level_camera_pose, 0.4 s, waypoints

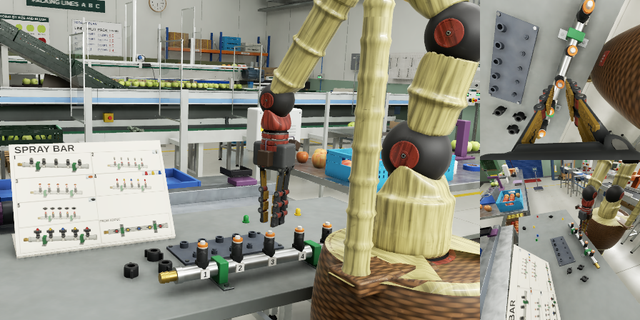R 89 342 1142, 0 100 0, 78 0 -62, 26. Base. Camera 1337, 1 18 98, 100 -4 0
R522585535500600500578500438026 B500500500

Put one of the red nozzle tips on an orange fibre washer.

R521584535500600500576499435029
